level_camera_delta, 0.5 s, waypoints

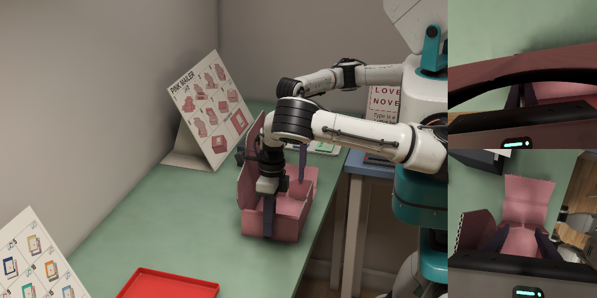R 172 889 1638, 0 100 1, 96 0 -29, 71. L 108 939 1425, -2 100 -5, 29 5 95, 10. Base. Camera 969, 0 44 90, 100 1 0

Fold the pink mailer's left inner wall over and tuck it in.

R501467485495488512501 L500501499497500500498 B500500500
